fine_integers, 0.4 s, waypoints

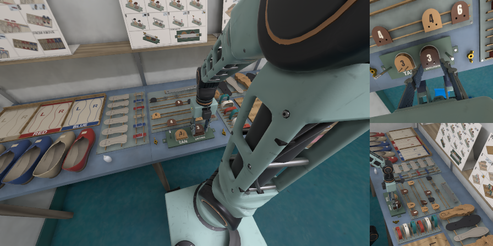R 338 -48 60, 0 0 -100, 1 -100 0, 54. Base. Camera -5 116 552, 62 -16 -77, -25 -97 0
33801,-4795,5999,31398,96,46,5378,0,0,0

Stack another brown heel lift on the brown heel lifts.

33798,-4791,5027,31403,96,39,4297,0,-2,0
